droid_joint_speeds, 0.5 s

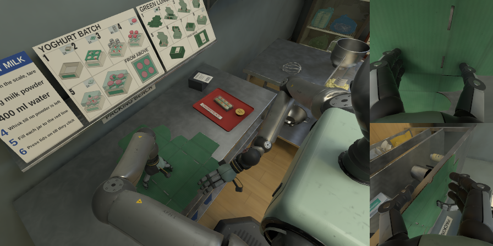R joints 56 51 -123 127 22 -25 32, 348 -11 29, 41 72 -56, 8 58 81, 73, tips 0 -46 145, 23 44 146, 0 44 146, -23 44 147. L joints 86 16 -112 76 -66 1 57, 565 92 18, 0 -1 -100, 7 100 -1, 120, tips 0 71 145, 23 -68 146, 0 -68 146, -23 -67 147. Torso joints 761. Base. Camera 174 314 886, 44 -49 -76, -77 -63 -4

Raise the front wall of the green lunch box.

[0.22, 0.03, 0.01, 0.05, -0.21, 0.02, 0.10, 0.42, 0.000, 0.000, 0.000, 0.000, 0.000, 0.000, 0.000, 0.000, 0.000, 0.000, 0.000, 0.000, 0.00, 0.00, 0.00, -0.01, 0.00, 0.00, 0.00, 0.07, 0.000, -0.002, 0.000, 0.000, 0.000, 0.000, 0.000, 0.000, 0.000, 0.000, 0.000, 0.000, -0.002, 0.000, 0.000, 0.000]
